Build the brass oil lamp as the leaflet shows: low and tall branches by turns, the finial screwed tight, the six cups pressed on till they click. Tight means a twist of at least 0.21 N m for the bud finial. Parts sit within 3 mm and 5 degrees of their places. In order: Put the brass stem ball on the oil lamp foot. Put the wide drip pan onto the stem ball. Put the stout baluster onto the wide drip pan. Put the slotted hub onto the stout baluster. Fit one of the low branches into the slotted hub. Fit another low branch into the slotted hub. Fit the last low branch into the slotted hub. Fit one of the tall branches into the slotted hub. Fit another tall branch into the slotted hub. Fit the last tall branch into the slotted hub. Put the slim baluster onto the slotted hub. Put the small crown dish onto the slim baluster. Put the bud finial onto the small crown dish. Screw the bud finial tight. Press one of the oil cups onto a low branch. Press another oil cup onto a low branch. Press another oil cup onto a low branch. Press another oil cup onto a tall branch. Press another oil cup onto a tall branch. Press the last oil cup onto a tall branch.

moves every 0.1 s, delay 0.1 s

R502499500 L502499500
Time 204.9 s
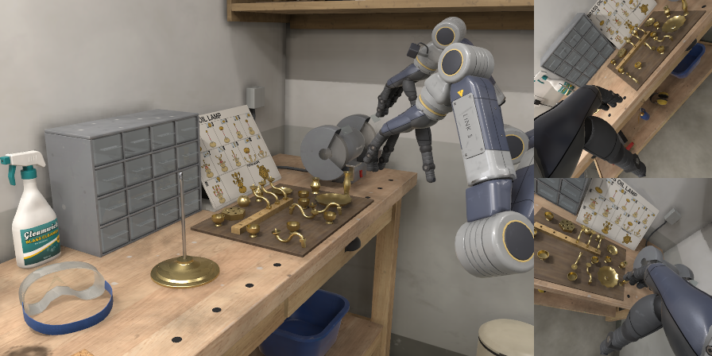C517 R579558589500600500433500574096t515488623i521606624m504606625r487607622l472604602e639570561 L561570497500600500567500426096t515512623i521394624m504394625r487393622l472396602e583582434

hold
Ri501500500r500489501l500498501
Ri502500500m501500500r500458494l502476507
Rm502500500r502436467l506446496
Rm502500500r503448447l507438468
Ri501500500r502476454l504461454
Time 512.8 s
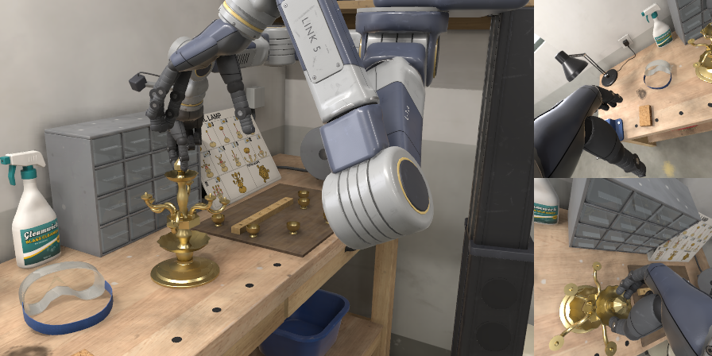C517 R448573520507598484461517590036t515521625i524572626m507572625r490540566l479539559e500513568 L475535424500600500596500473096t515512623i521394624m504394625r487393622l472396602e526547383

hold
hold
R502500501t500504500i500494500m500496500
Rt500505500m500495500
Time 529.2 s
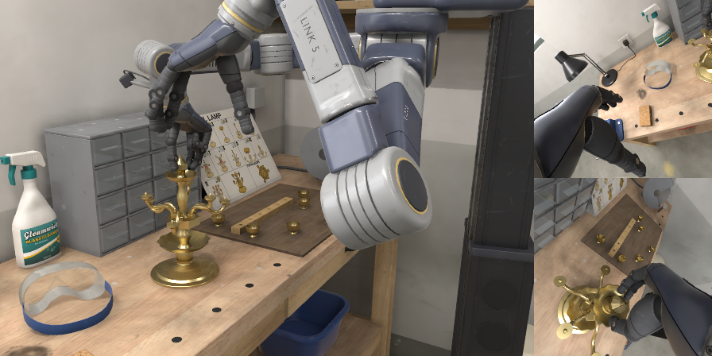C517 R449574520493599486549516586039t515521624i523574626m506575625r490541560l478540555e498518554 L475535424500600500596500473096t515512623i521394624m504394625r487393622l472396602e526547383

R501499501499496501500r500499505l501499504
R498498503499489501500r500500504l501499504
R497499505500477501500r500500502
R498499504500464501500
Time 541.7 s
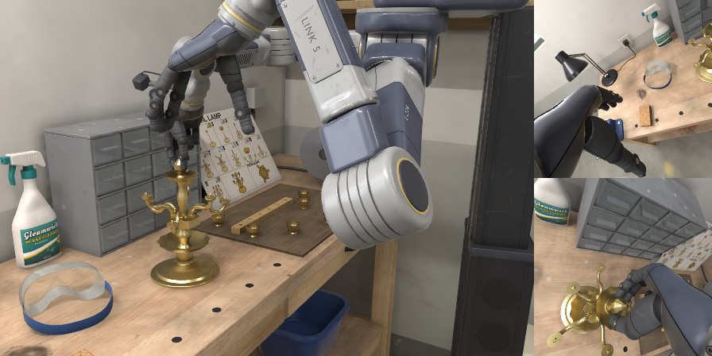C517 R448573521508598484454518587026t515523624i523564625m506565625r490540566l478539560e500514570 L475535424500600500596500473096t515512623i521394624m504394625r487393622l472396602e526547383

Rt501515497i499495499m500493498r500500499l500500499
Rt503530490i498487495m499485494r500500497l501500497
Rt505541482i497480492m499480491
Rt504538483r500500497
Rt504538482i498480492m499480490r500500497l501500497
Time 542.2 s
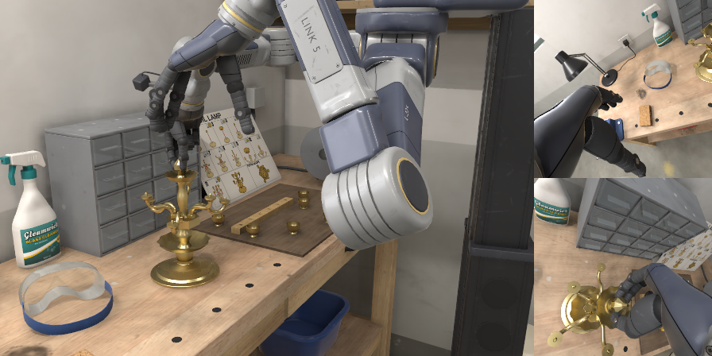C517 R448574521508598484454518587020t515528623i523563625m506563624r490540563l479539557e500514570 L475535424500600500596500473096t515512623i521394624m504394625r487393622l472396602e526547383

hold
Rm499480491r500500497
Rm501481491r500501497l500500498
hold
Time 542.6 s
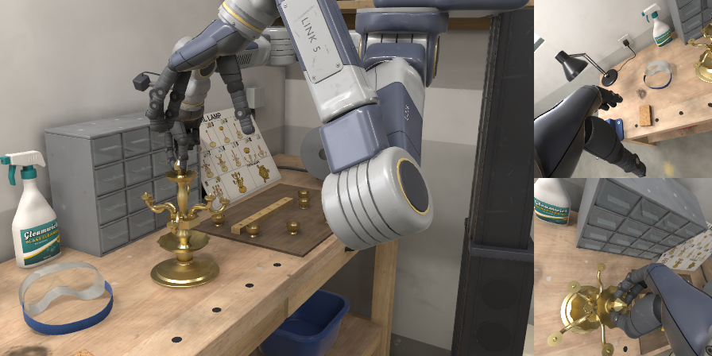C517 R448573521508598485454517587017t516529623i525563624m503560624r490540560l479539555e500514570 L475535424500600500596500473096t515512623i521394624m504394625r487393622l472396602e526547383

hold
R500499501500502500500t503538482m501484492r500501498l500501498
R500499501500505500500
R501499501500508500500
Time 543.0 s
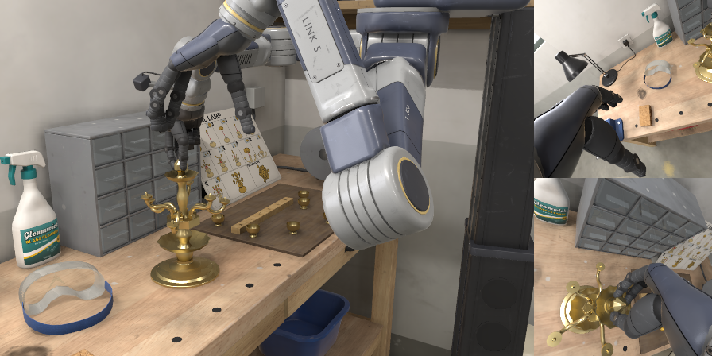C517 R448573521508599485456517588018t516529624i526562624m505561624r490541557l479540552e500514569 L475535424500600500596500473096t515512623i521394624m504394625r487393622l472396602e526547383

R501499501499509501500t503538482r499501499l500501499
R501499501499508501500
R501499501500506500500
R501499501500504500500
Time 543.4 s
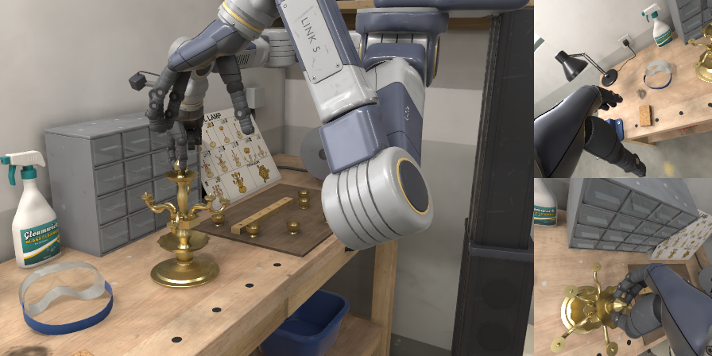C517 R448573521505599484467517593018t514529623i526562624m505562624r490542556l478541551e500515567 L475535424500600500596500473096t515512623i521394624m504394625r487393622l472396602e526547383

hold
R501499501499501500500
hold
hold
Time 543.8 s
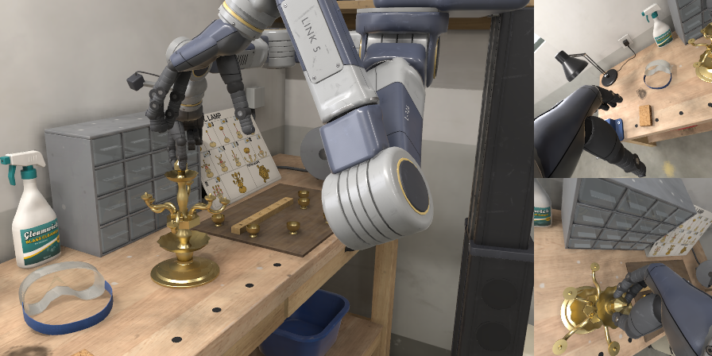C517 R448573521505598483470517594018t513529623i526561624m505562624r490542556l478541551e500515567 L475535424500600500596500473096t515512623i521394624m504394625r487393622l472396602e526547383

Rt504522492i497489496m501489496r500501500
Rt500502500i500499500m500499500r500500499
Rt500499500i500501500m500501500r500499500
Rt500498500i500503500m499503500r500499500
Rt500498499i500504500m500504500
R502500501t501494499i500508500m500507500r500500502l500499501
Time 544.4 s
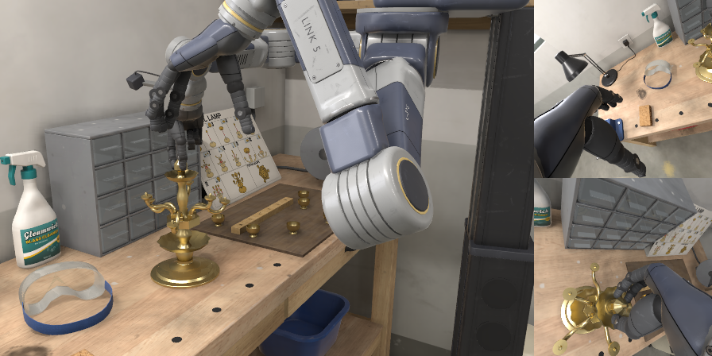C517 R448573521505598483470518594024t513525624i526564625m504565624r490541556l478541551e500515567 L475535424500600500596500473096t515512623i521394624m504394625r487393622l472396602e526547383

Rt502494500i499507500m501508500r500499506l500499503
Rt502496501i498505501m501505501r500500505
Rt501499501m501502501r500499503l501499506
Rr500500502
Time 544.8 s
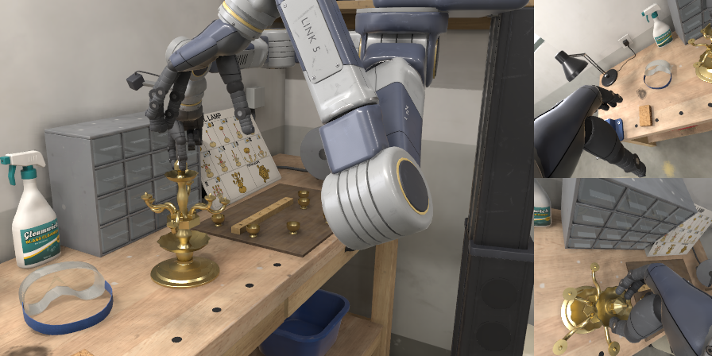C517 R448573521505598483470518594037t515520624i524572625m505572625r490541561l478540555e500515567 L475535424500600500596500473096t515512623i521394624m504394625r487393622l472396602e526547383

R501499500500496500500t500501500m501500500r500500502l500500503e499496499
R501499500500489500500i500501500r500500502l500500502e501495504
R501499501501485500500r500500502
R501499501500485500500r500500502
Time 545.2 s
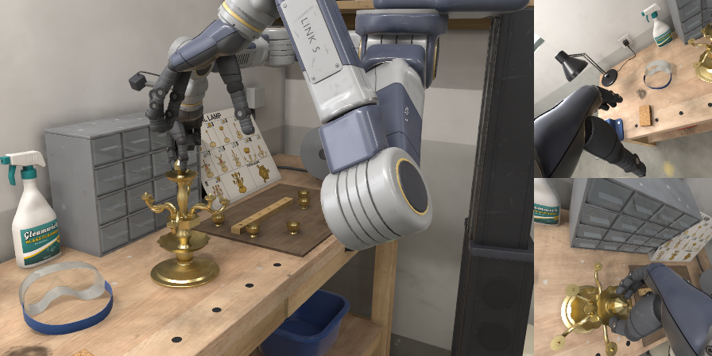C517 R448573520508599485457517589036t515521624i524572626m506572625r490540564l478539559e500514569 L475535424500600500596500473096t515512623i521394624m504394625r487393622l472396602e526547382

R502500501500489500500r500500502l501500501
R502499501500494501500r500500502
hold
hold
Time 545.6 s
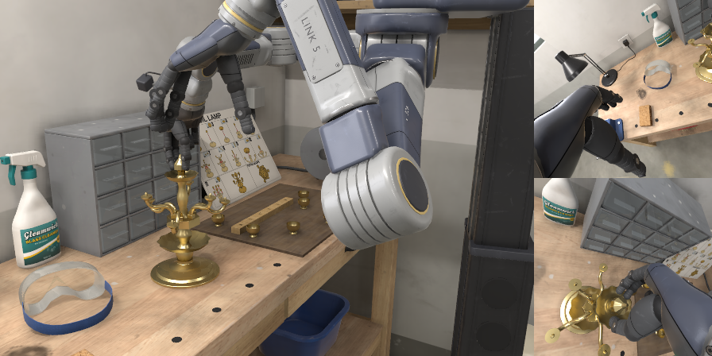C517 R448573521509599486448517583037t515521624i524573626m506572625r490540566l479539560e501513571 L475535424500600500596500473096t515512623i521394624m504394625r487393622l472396602e526547382

hold
Rt511499501
hold
hold
hold
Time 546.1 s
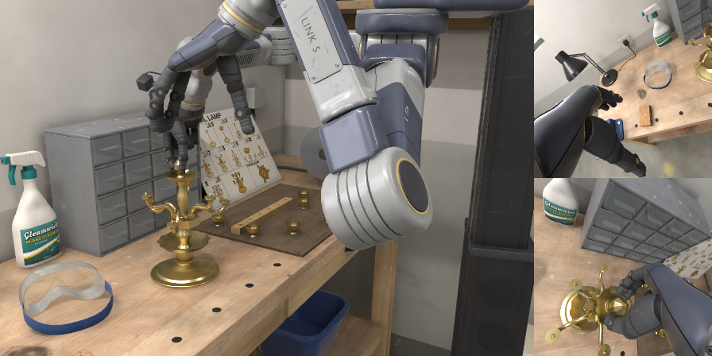C517 R448573521509599486448517584038t525520625i524573626m506572625r490540566l479539560e501513571 L475535424500600500596500473096t515512623i521394624m504394625r487393622l472396602e526547382

hold
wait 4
Rt495517500i497492501m497491502
Rt495523499i498492501m497489500
Rt496520498i498491500m498488499
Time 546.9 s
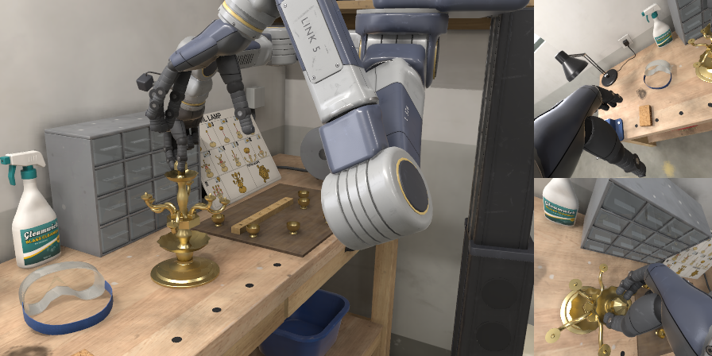C517 R448573520509599485448517583022t522529626i522567627m504566627r490540566l479539560e501513571 L475535424500600500596500473096t515512623i521394624m504394625r487393622l472396602e526547382

Rt498519496i499487498m500486496
Rt497527491i499485496m501485494
Rt496533488i499486497
Rt494534487
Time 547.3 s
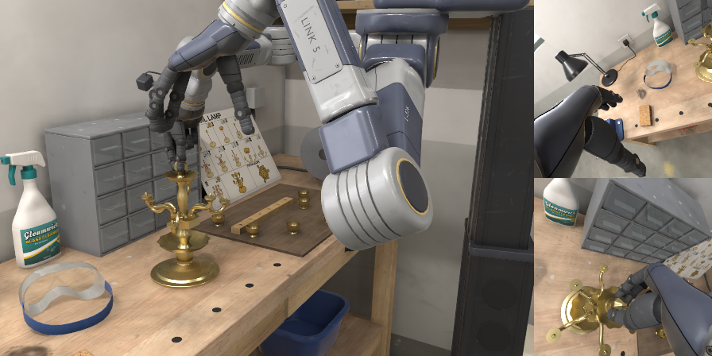C517 R448573520509599485448517583018t522531626i522564627m503563626r490540566l479539560e501513571 L475535424500600500596500473096t515512623i521394624m504394625r487393622l472396602e526547382

Rt492534487i499489497
Rt492534486
hold
hold
hold
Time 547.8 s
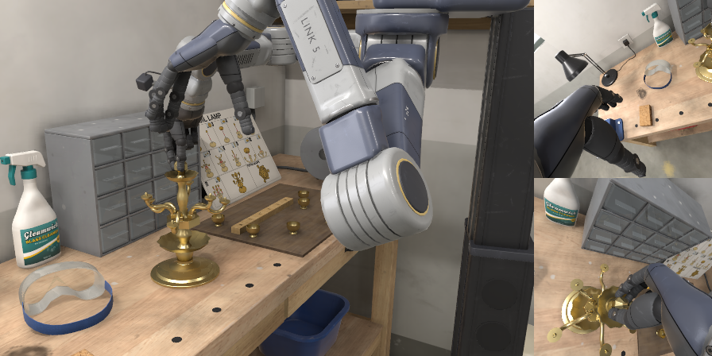C517 R448573520509599485448517583018t520532626i522565627m503564627r490540566l479539560e501513571 L475535424500600500596500473096t515512623i521394624m504394625r487393622l472396602e526547382

R502501503500503500500
R502501503500507500500
R503500503500512499500
R503500503500516499500e497499490
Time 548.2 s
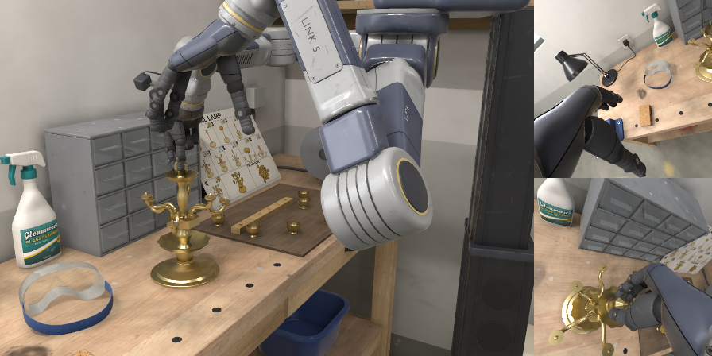C517 R447573520507599484456517588018t518532626i523565627m503565627r490540566l479539560e500514569 L475535424500600500596500473096t515512623i521394624m504394625r487393622l472396602e526547382

R503501504500516500500
R504501504500513500500
R504500504500510499500
R504500504500506499500
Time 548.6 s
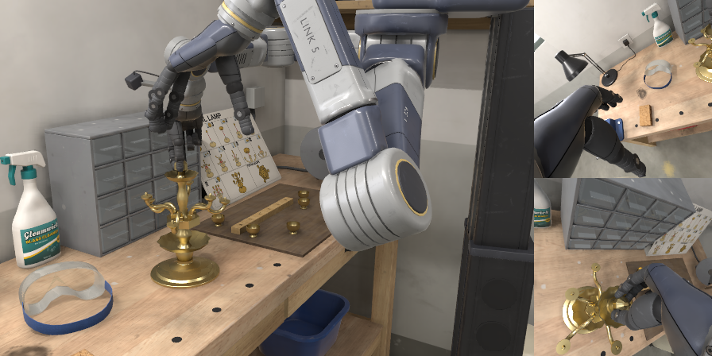C517 R447573520504599483474517595019t515532626i523565627m503567627r490540566l479539560e499514565 L475535423500600500596500473096t515512623i521394624m504394625r487393622l472396602e526547382

hold
hold
Rt506509498i499492498m501487496
Rt502503500i500497500m500496499
Rt499500500i500501500m500501500
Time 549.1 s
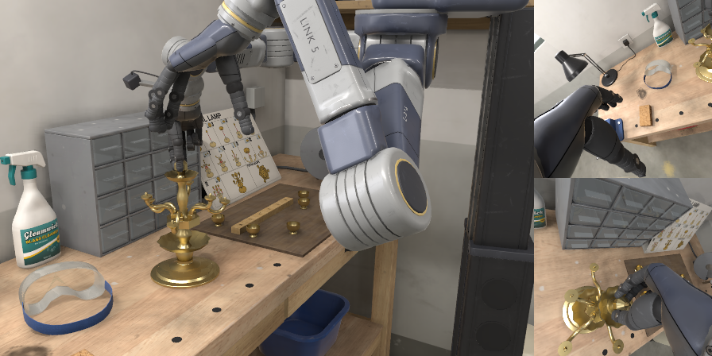C517 R447573520504599483476517595019t515530627i523564627m503566627r490540566l479539560e499514565 L475535424500600500596500473096t515512623i521394624m504394625r487393622l472396602e526547382

Rt498500499i499503500m500504500
Rt498500499i499504499m500506500
R503500501500501500500t498499499i499505500m499506500
R502500501t499490498i500510499m501510499
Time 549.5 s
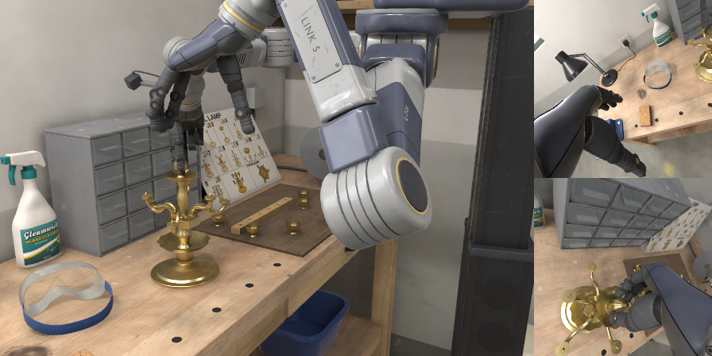C517 R448573521504599483476517596027t515527626i523567627m503570627r490540566l479539560e499514565 L475535424500600500596500473096t515512623i521394624m504394625r487393622l472396602e526547382

Rt500486497i501510499m502511499
Rt500490498i501506499m503506499
Rt500497499i501501499m502499499
Rt500502500m501496499
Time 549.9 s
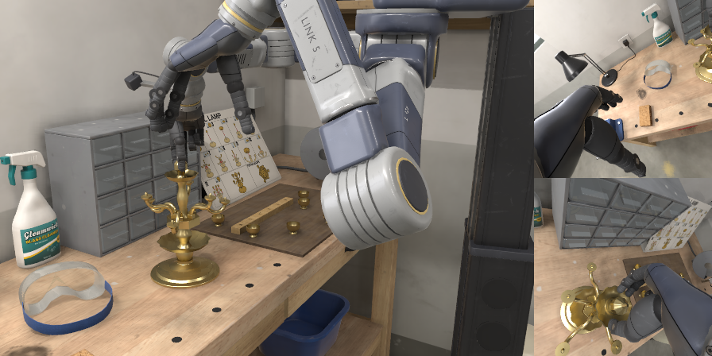C517 R448573521504598483477517596048t515515624i523577626m505580626r490540566l479539560e499514565 L475535424500600500596500473096t515512623i521394624m504394625r487393622l472396602e526547382

hold
hold
R502499501498497503500t500502500i500499500
R502500502496493507500t501512498i500495499m500495499r500500498l500500499
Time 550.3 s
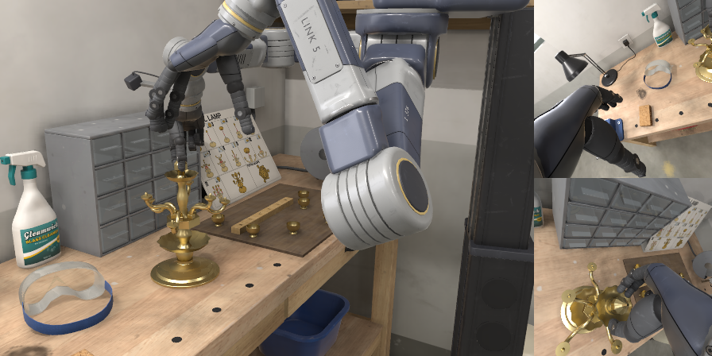C517 R448573520504598483476517595043t515518624i524576625m506576625r490540566l479539560e500514567 L475535424500600500596500473096t515512623i521394624m504394625r487393622l472396602e526547382

R503500504492488511500t500504500i500498500m501498500r500499500l500499500
R504500504489484516500t501514498i499493499m500493499r500500498l500500498
R504501504487480520500t500500501i500499500m500499500r500500501l500500501
R504501504485477522500t500495501i500501501m500501501e532514552
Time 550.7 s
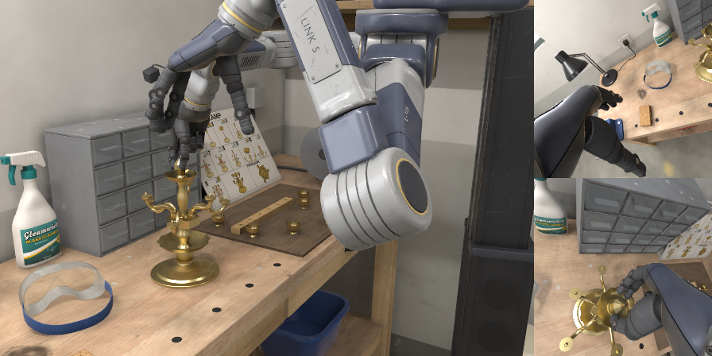C517 R448574521489595469453522585029t516526623i523570625m506571624r490540565l479539559e507518584 L475535424500600500596500473096t515512623i521394624m504394625r487393622l472396602e526547382

R503501505485476523500t499492501e540518553
R503502505484476523500e546527547
R502502504484476523500t500498500e549532539
R501502503485477522500e547529530
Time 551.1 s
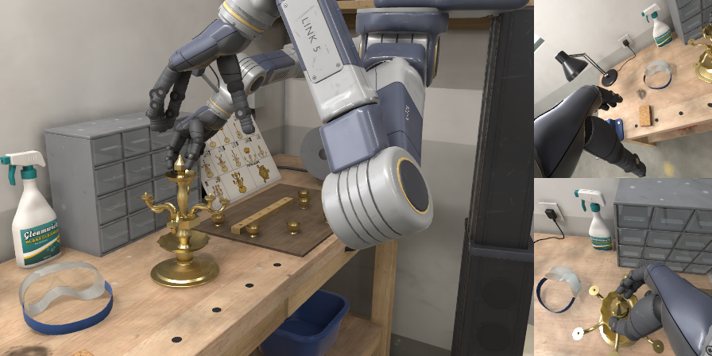C517 R448574521476578442420518557039t515519624i523573626m506573625r490540566l479539560e525528605 L475535424500600500596500473096t515512623i521394624m504394625r487393622l472396602e526547383

R502501503487481519500t500501500
R502501503490485515500
R501501503494490510500
R500501502496495506500
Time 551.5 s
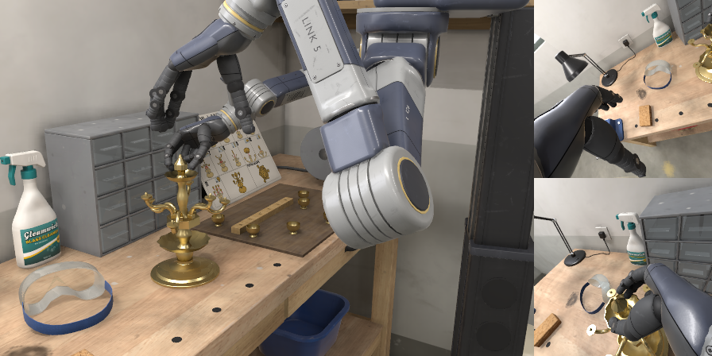C517 R449574521477560424405503531038t515520624i523573626m506573626r490540566l479539560e538535611 L475534424500600500596500473096t515512623i521394624m504394625r487393622l472396602e526547383

R500501501498498503500
hold
hold
hold
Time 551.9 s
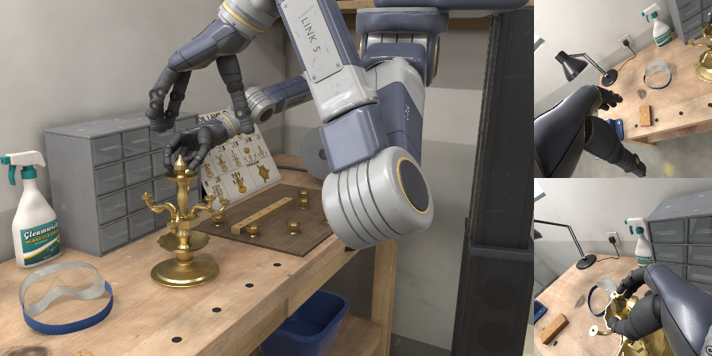C517 R448574522477557421404500528038t515520624i523573626m506573626r490540566l479539560e539536611 L475535424500600500596500473096t515512623i521394624m504394625r487393622l472396602e526547383

hold
hold
R501500500
R501500499
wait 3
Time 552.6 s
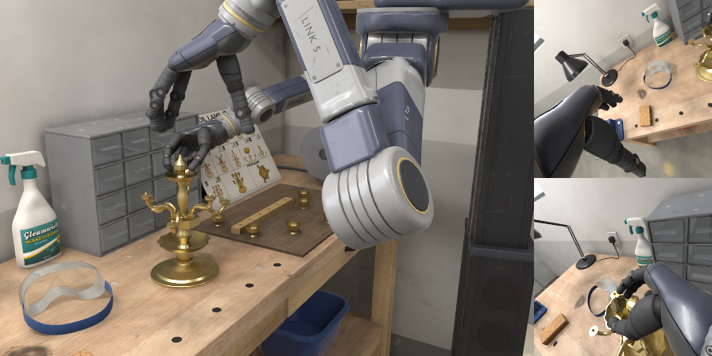C517 R448574521477557421404500528038t515520624i523573626m506573626r490540566l479539560e538536611 L475535424500600500596500473096t515512623i521394624m504394625r487393622l472396602e526547383

Rt500505500i500494500m500495500
hold
Rt500505500i500493500m500494500
Rt500504500i500493500m500494500
Rt500504500i500493500m500494500
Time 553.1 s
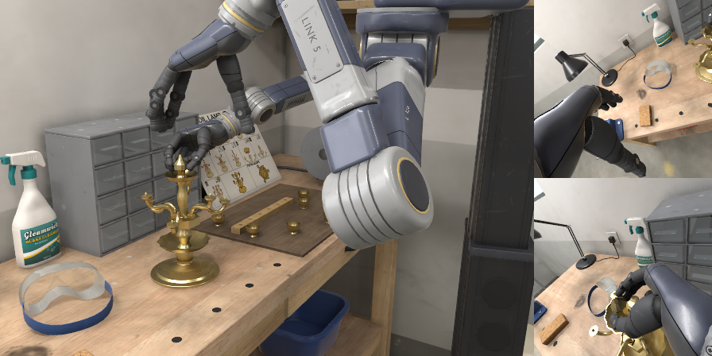C517 R448574521477557421404500528026t515525624i524565626m506567626r490540566l479539560e538536611 L475535424500600500596500473096t515512623i521394624m504394625r487393622l472396602e526547383

Rt500501500i500493500m500494500
Rt500505499i500495499m500497499
Rt501519494i498490496m500492496r500500498l500500498
Rt503531488i497485493m499487493r500500497l501500497
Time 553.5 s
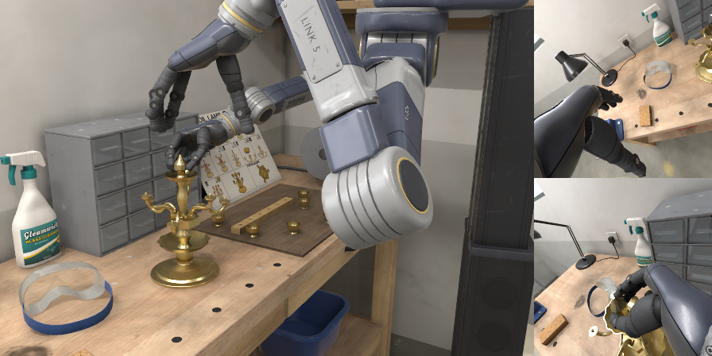C517 R448574521477557421404500528022t515526624i524563626m506563625r490540566l478539560e538536611 L475535424500600500596500473096t515512623i521394624m504394625r487393622l472396602e526547383

Rt503534486i497482493m499486493
Ri497481493m499485493r500500497l501501497
Rr500500497
Rl501500498
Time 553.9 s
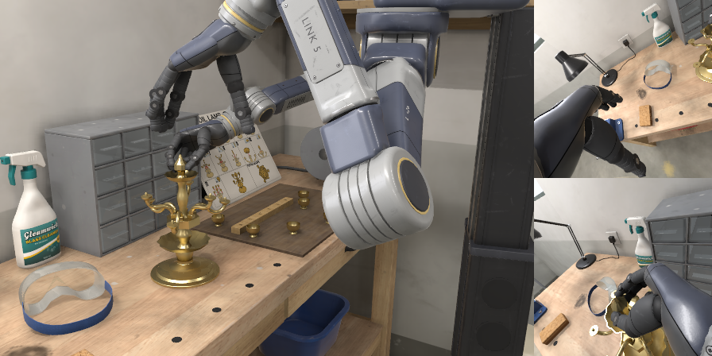C517 R448574521477557421404500528019t515529624i523563626m505563625r490540561l479540556e538536611 L475535424500600500596500473096t515512623i521394624m504394625r487393622l472396602e526547383

Rr500500497l500500498
hold
R501499501500502500500r500501497l500500498
R501499501500504500500
R502499501500506500500r500501498l500501498
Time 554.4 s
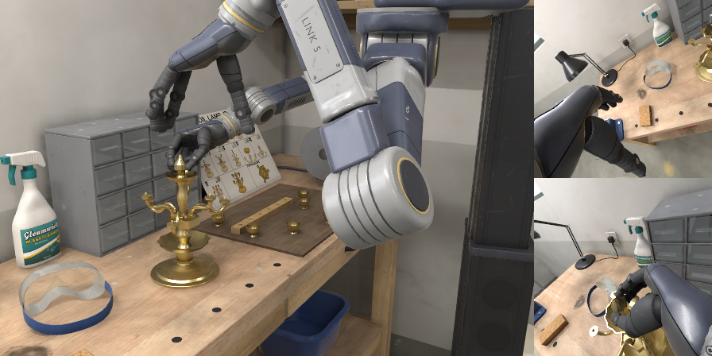C517 R448574521475557422405500531019t515529624i523563626m505563625r490541558l479540553e539539610 L475535424500600500596500473096t515512623i521394624m504394625r487393622l472396602e526547383

R502499501500508500500
R502499501500510500500
R502499501500512501500i497480492r499501499l500501499
R502500501500512501500
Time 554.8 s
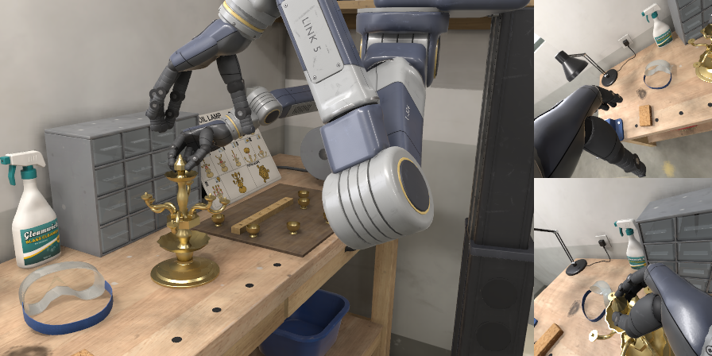C517 R448574521465557426410501544019t513530623i523563626m505564626r490541557l478541552e543551606 L475535424500600500596500473096t515512623i521394624m504394625r487393622l472396602e526547383

R502500501500509501500e502517489
R501500502500506500500t506530488m500483492r500502499
R501499503500504500500
hold
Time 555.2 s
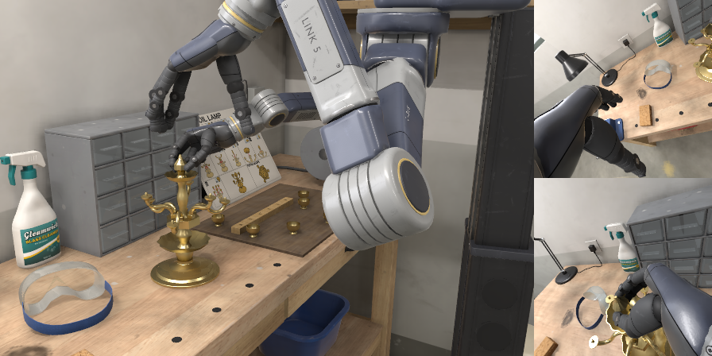C517 R448574521458557430414501552018t513530623i523563626m505564626r490543556l478542551e543556603 L475535424500600500596500473096t515512623i521394624m504394625r487393622l472396602e526547383

R501499503500502501500
hold
hold
R501500503500504500500
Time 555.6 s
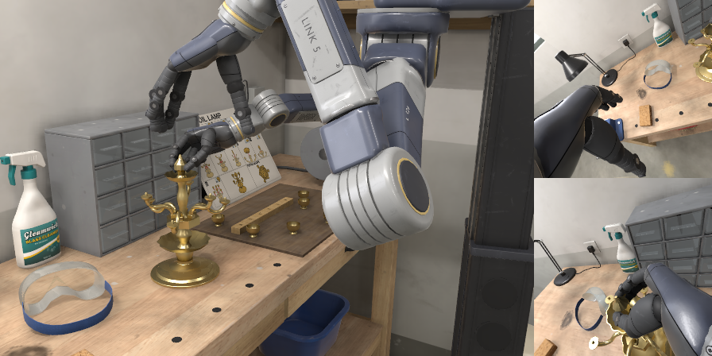C517 R448574521457557430415501552018t513530623i523563626m504564626r490543556l478542551e543556602 L475535424500600500596500473096t515512623i521394624m504394625r487393622l472396602e526547383

R502500503500506500500
R502499503501508501500
R502499503501510501500
R502499503500508500500t508530489i498479492
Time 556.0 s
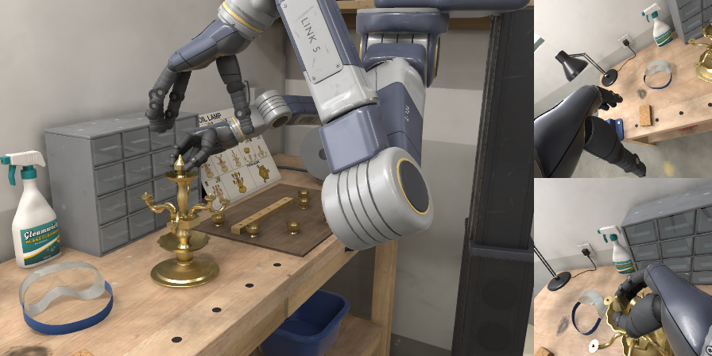C517 R448574520450557435421500561018t512530623i523563626m504564626r490543556l478542551e543561598 L475535424500600500596500473096t515512623i521394624m504394625r487393622l472396602e526547383

R502499504500505500500
R502499504500503501500
hold
R501498503
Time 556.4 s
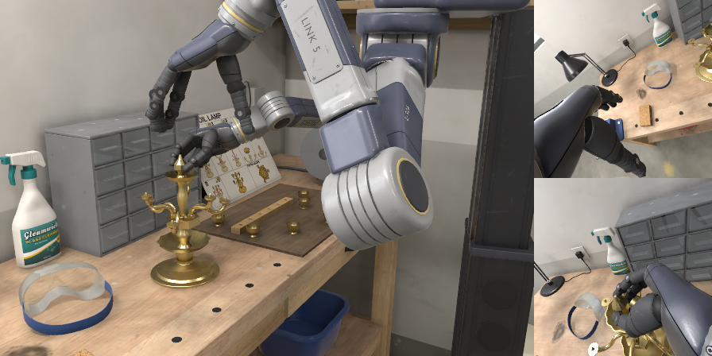C517 R449574521448557437423501564017t514530624i527562626m504562626r490543556l478542551e543563596 L475535424500600500596500473096t515512623i521394624m504394625r487393622l472396602e526547383

hold
R502499501500500500500t508530488i493479491
hold
hold
hold
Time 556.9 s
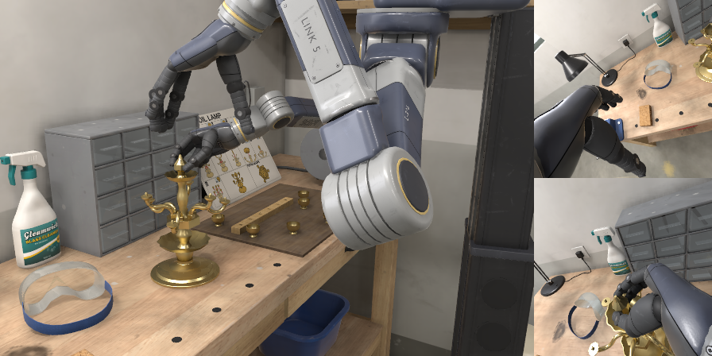C517 R449574521449557436423501563018t513530623i524563626m504563626r490543556l478542551e543563596 L475535424500600500596500473096t515512623i521394624m504394625r487393622l472396602e526547383

R502500502
Rt506520494i498486495m501489495
Rt501505499i500497499m500498499
Rt498499500i500502500m500502500
